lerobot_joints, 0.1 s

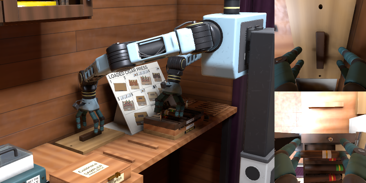R joints 66 25 -97 117 61 -67 96, 309 43 104, 0 30 -95, 100 -1 -1, 92, tips 19 -54 131, 19 54 131, -19 56 131, -19 -56 131. L joints 75 40 -100 65 -93 67 26, 552 295 56, 0 0 -100, 100 -1 0, 85, tips 19 51 131, 19 -51 131, -19 -50 131, -19 51 131. Torso joints 863. Base. Camera -542 1417 617, 58 -78 -25, -80 -60 -1
{"right_j1.pos": 66.0, "right_j2.pos": 25.2, "right_j3.pos": -97.5, "right_j4.pos": 117.2, "right_j5.pos": 61.0, "right_j6.pos": -67.4, "right_j7.pos": 95.6, "right_grip.pos": 82, "right_thumb_x.pos": 18.6, "right_thumb_y.pos": -54.2, "right_thumb_z.pos": 131.2, "right_index_x.pos": 18.6, "right_index_y.pos": 53.9, "right_index_z.pos": 131.2, "right_middle_x.pos": -18.6, "right_middle_y.pos": 56.0, "right_middle_z.pos": 130.9, "right_ring_x.pos": -18.6, "right_ring_y.pos": -55.9, "right_ring_z.pos": 130.9, "left_j1.pos": 74.5, "left_j2.pos": 40.4, "left_j3.pos": -100.2, "left_j4.pos": 65.3, "left_j5.pos": -92.9, "left_j6.pos": 66.9, "left_j7.pos": 26.3, "left_grip.pos": 76, "left_thumb_x.pos": 18.7, "left_thumb_y.pos": 50.6, "left_thumb_z.pos": 131.5, "left_index_x.pos": 18.6, "left_index_y.pos": -50.8, "left_index_z.pos": 130.9, "left_middle_x.pos": -18.6, "left_middle_y.pos": -50.4, "left_middle_z.pos": 131.3, "left_ring_x.pos": -18.6, "left_ring_y.pos": 50.7, "left_ring_z.pos": 131.2, "t1.pos": 863.0, "forward.pos": 0.0, "left.pos": 0.0, "turn_left.pos": 0.0}

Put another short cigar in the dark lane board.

{"right_j1.pos": 64.4, "right_j2.pos": 23.6, "right_j3.pos": -98.6, "right_j4.pos": 114.9, "right_j5.pos": 58.6, "right_j6.pos": -65.6, "right_j7.pos": 95.8, "right_grip.pos": 82, "right_thumb_x.pos": 18.6, "right_thumb_y.pos": -53.8, "right_thumb_z.pos": 131.4, "right_index_x.pos": 18.6, "right_index_y.pos": 54.2, "right_index_z.pos": 131.6, "right_middle_x.pos": -18.6, "right_middle_y.pos": 43.5, "right_middle_z.pos": 132.9, "right_ring_x.pos": -18.6, "right_ring_y.pos": -43.9, "right_ring_z.pos": 132.9, "left_j1.pos": 74.5, "left_j2.pos": 40.3, "left_j3.pos": -100.2, "left_j4.pos": 65.3, "left_j5.pos": -92.8, "left_j6.pos": 66.9, "left_j7.pos": 26.3, "left_grip.pos": 77, "left_thumb_x.pos": 18.7, "left_thumb_y.pos": 50.8, "left_thumb_z.pos": 131.5, "left_index_x.pos": 18.6, "left_index_y.pos": -51.1, "left_index_z.pos": 130.5, "left_middle_x.pos": -18.6, "left_middle_y.pos": -50.7, "left_middle_z.pos": 131.3, "left_ring_x.pos": -18.6, "left_ring_y.pos": 51.1, "left_ring_z.pos": 131.2, "t1.pos": 863.0, "forward.pos": 0.2, "left.pos": -0.2, "turn_left.pos": 0.0}
